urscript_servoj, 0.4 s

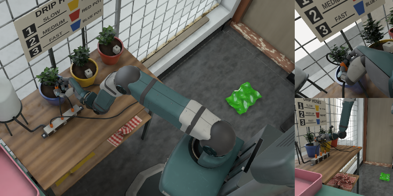R joints 1 82 85 -64 78, 744 29 147, 76 58 -30, 61 -79 2, 0, tips 18 35 106, 19 57 108, 5 40 64. Torso joints 840. Camera 143 500 1487, 16 -45 -88, -84 -54 12
servoj([0.0097, 1.4395, 1.4815, -1.1210, 1.3685])
rq_move(255)
set_thumb([0.018, 0.035, 0.106])
set_index([0.019, 0.057, 0.108])
set_middle([0.005, 0.040, 0.064])
set_torso([0.840])

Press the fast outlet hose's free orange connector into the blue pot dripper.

servoj([0.0080, 1.4760, 1.4492, -1.1198, 1.3696])
set_thumb([0.021, 0.058, 0.090])
set_index([0.024, 0.033, 0.090])
